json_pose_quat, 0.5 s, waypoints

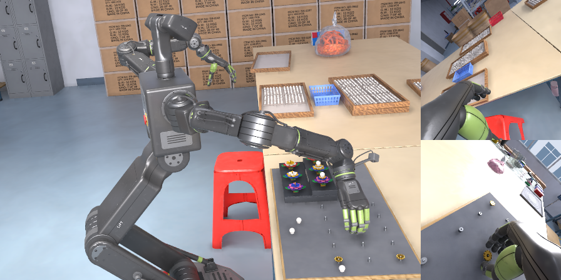R 467 -548 30, 0 0 -100, -6 -100 0, 26, tips 15 26 124, 21 67 125, 4 67 125, -12 67 122, -27 69 109. L 314 455 254, 0 0 -100, -100 0 0, 96, tips 15 12 123, 21 -106 124, 4 -106 125, -13 -107 122, -28 -104 102. Base. Camera -153 -1725 815, 17 92 -35, 97 -21 -9
{"right": {"position": [0.467, -0.548, 0.030], "rotation": [0.000, 1.000, -0.031, -0.001], "gripper": 0.026, "thumb": [0.015, 0.026, 0.124], "index": [0.021, 0.067, 0.125], "middle": [0.004, 0.067, 0.125], "ring": [-0.012, 0.067, 0.122], "little": [-0.027, 0.069, 0.109]}, "left": {"position": [0.314, 0.455, 0.254], "rotation": [0.000, 0.707, -0.707, 0.000], "gripper": 0.096, "thumb": [0.015, 0.012, 0.123], "index": [0.021, -0.106, 0.124], "middle": [0.004, -0.106, 0.125], "ring": [-0.013, -0.107, 0.122], "little": [-0.028, -0.104, 0.102]}, "base": [0.000, 0.000, 0.000]}

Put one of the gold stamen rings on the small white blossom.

{"right": {"position": [0.467, -0.548, 0.025], "rotation": [0.001, 1.000, -0.030, 0.000], "gripper": 0.025, "index": [0.021, 0.066, 0.126]}, "left": {"position": [0.314, 0.456, 0.254]}}
